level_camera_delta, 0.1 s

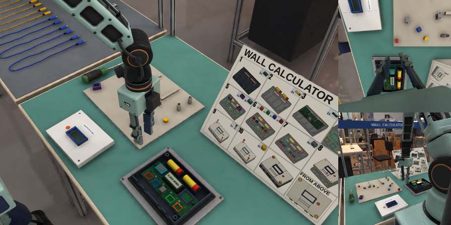R -74 687 569, 0 100 0, 57 0 82, 33. Base. Camera 790, 0 73 68, 100 0 0

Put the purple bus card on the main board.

R471500545500485500500 B500500500
